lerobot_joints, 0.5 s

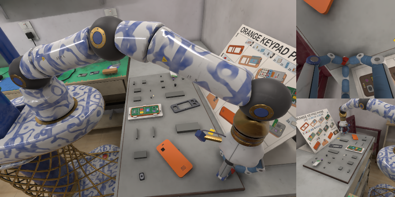R joints 24 68 -25 47 25 69 -71, 586 -354 13, 0 0 -100, 89 45 0, 18, tips 0 -17 132, 15 9 132, -15 8 132. Torso joints 456. Base. Camera 373 -513 453, 8 77 -63, 97 -21 -12
{"j1.pos": 24.2, "j2.pos": 68.0, "j3.pos": -25.3, "j4.pos": 47.4, "j5.pos": 25.2, "j6.pos": 68.6, "j7.pos": -70.6, "grip.pos": 13, "thumb_x.pos": 0.0, "thumb_y.pos": -17.1, "thumb_z.pos": 132.3, "index_x.pos": 14.7, "index_y.pos": 8.9, "index_z.pos": 131.9, "middle_x.pos": -14.6, "middle_y.pos": 8.2, "middle_z.pos": 132.1, "t1.pos": 455.9, "forward.pos": 0.0, "left.pos": 0.0, "turn_left.pos": 0.0}

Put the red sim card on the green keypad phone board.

{"j1.pos": 24.2, "j2.pos": 67.5, "j3.pos": -25.3, "j4.pos": 47.3, "j5.pos": 25.1, "j6.pos": 69.2, "j7.pos": -70.5, "grip.pos": 10, "thumb_x.pos": 0.0, "thumb_y.pos": -15.5, "thumb_z.pos": 131.9, "index_x.pos": 13.4, "index_y.pos": 8.0, "index_z.pos": 131.6, "middle_x.pos": -12.8, "middle_y.pos": 7.4, "middle_z.pos": 131.4, "t1.pos": 455.8, "forward.pos": 0.1, "left.pos": -0.1, "turn_left.pos": 0.0}
